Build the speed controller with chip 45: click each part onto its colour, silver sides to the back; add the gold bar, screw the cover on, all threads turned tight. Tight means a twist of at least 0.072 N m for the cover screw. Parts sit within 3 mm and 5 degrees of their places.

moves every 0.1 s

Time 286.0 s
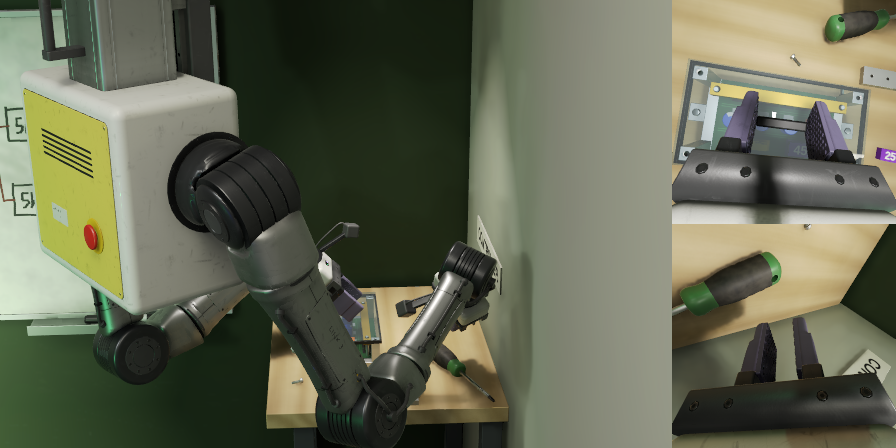C520 R548697671498576565453442566021e506688577 L506700692571570502502501400049e413695642

hold
L499500501
L498500500
hold
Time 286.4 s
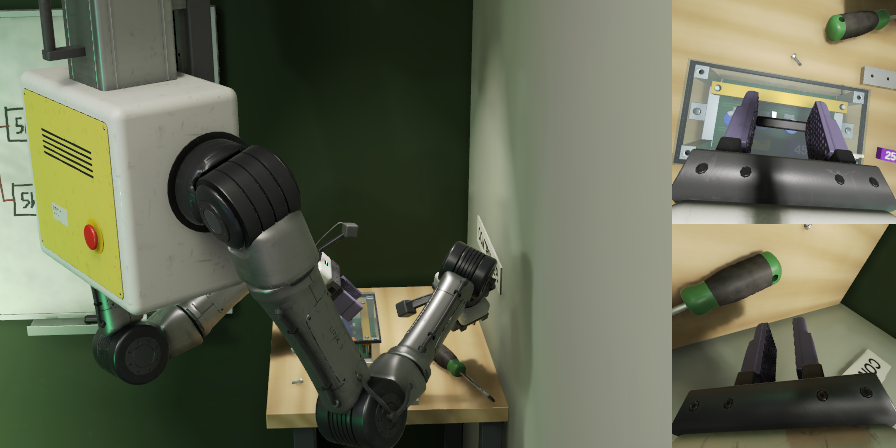C520 R548697671498576565453442566021e506688577 L505700692571570502503500400049e412695642

L499499499
hold
L500500498
L500501499
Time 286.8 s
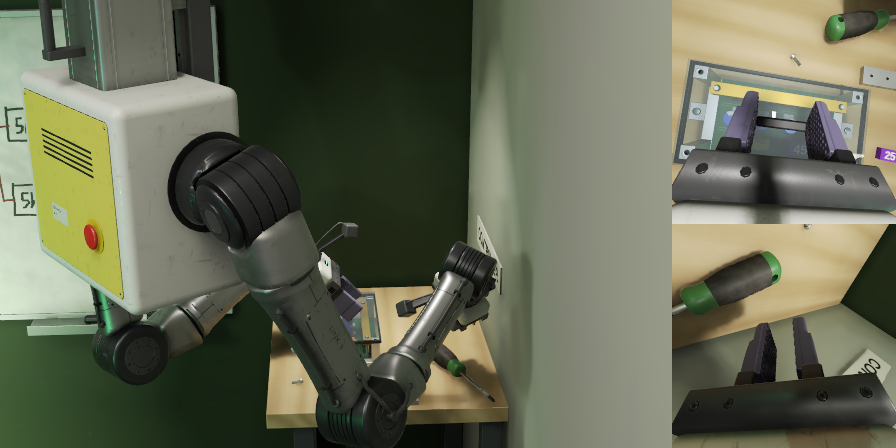C520 R548697671498576565453442566021e506688577 L505700691571570502503501400049e412695642

L500501500
L500502501
L500504501
hold
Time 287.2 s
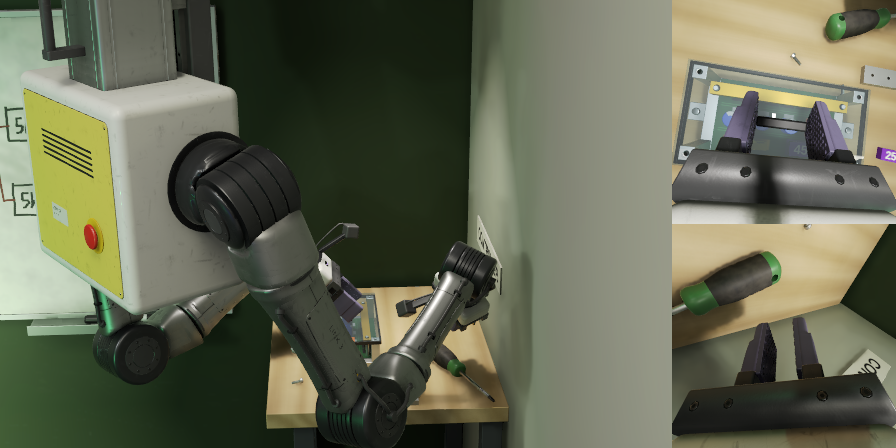C520 R548697671498576565453442566021e506688577 L505701692571571502502501400049e412695642

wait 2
L500503500500500500510
L500503500500500500508
hold
R500500500
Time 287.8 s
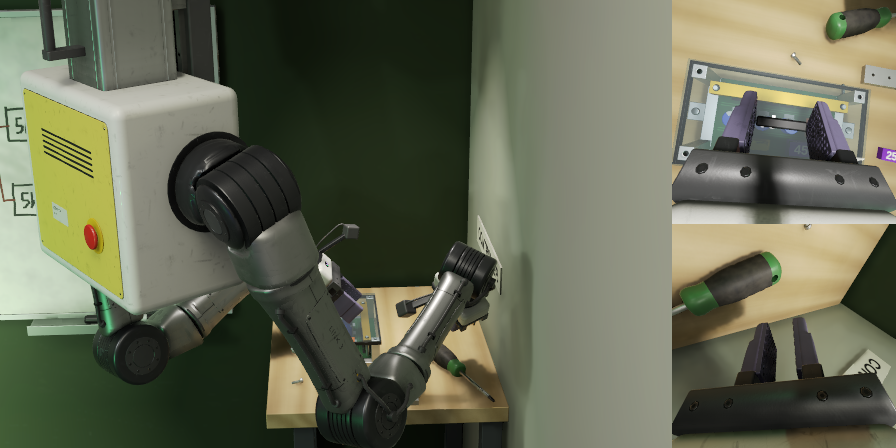C520 R548697671498576565453442566021e506688577 L505701692571571502502501400056e412695642

hold
L500502499
R497501501498499499494 L500501500
R493502504494496496500 L500498500
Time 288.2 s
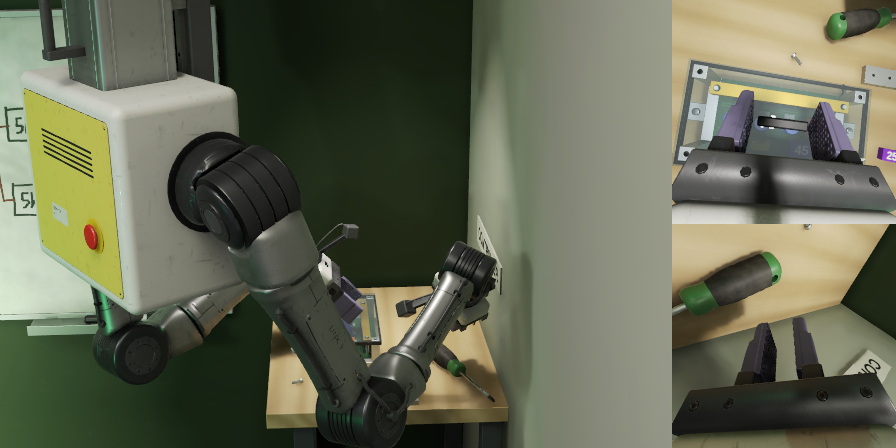C520 R548697671498576565452443566021e506688577 L505701692571570502502500400057e412695642

R485503508488491493500 L499492501
R476504512481486491500 L498484503
R470505516476482489500 L492481511e499501512
R467505517474480489500 L482485522
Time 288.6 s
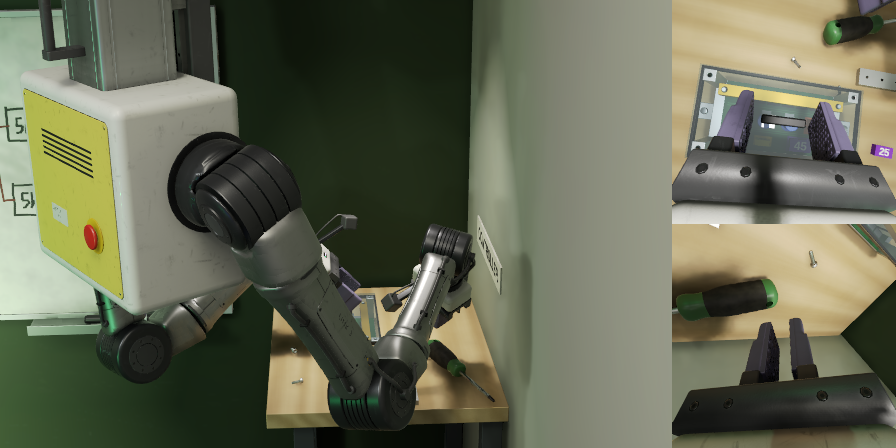C520 R539699676498590543434466567015e510683585 L504696693571570502502500400057e413695644

R467505517474479491500 L477491528
R467504516474479494500 L480497525
R473503513478481496500 L487499516
R481502509484486498500
